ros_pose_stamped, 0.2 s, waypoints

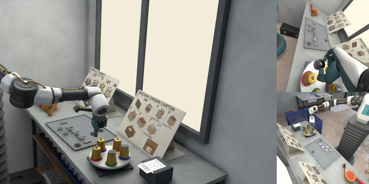R 370 -556 163, 0 0 -100, 68 73 0, 17, tips 17 25 107, 17 68 108, 6 45 65, -10 42 58, -21 41 53. Base. Camera -531 -1523 827, 74 59 -31, 64 -77 7
pose: {position: {x: 0.3702, y: -0.5558, z: 0.1629}, orientation: {x: 0.366, y: 0.931, z: -0.001, w: 0.002}}
gripper: {position: 0.0166}
thumb: {thumb_x: 0.0173, thumb_y: 0.0246, thumb_z: 0.1069}
index: {index_x: 0.0171, index_y: 0.0676, index_z: 0.1082}
middle: {middle_x: 0.0063, middle_y: 0.0447, middle_z: 0.0647}
ring: {ring_x: -0.0099, ring_y: 0.0423, ring_z: 0.0579}
little: {little_x: -0.0213, little_y: 0.0409, little_z: 0.0525}
base: {forward: 0.0000, left: 0.0000, turn_left: 0.000}

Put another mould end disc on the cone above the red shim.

pose: {position: {x: 0.3483, y: -0.5886, z: 0.1628}, orientation: {x: 0.343, y: 0.939, z: -0.001, w: 0.001}}
gripper: {position: 0.0016}
thumb: {thumb_x: 0.0177, thumb_y: 0.0281, thumb_z: 0.1050}
index: {index_x: 0.0181, index_y: 0.0626, index_z: 0.1062}
middle: {middle_x: 0.0063, middle_y: 0.0447, middle_z: 0.0643}
ring: {ring_x: -0.0101, ring_y: 0.0423, ring_z: 0.0579}
little: {little_x: -0.0210, little_y: 0.0409, little_z: 0.0527}
base: {forward: -0.0001, left: 0.0002, turn_left: 0.000}
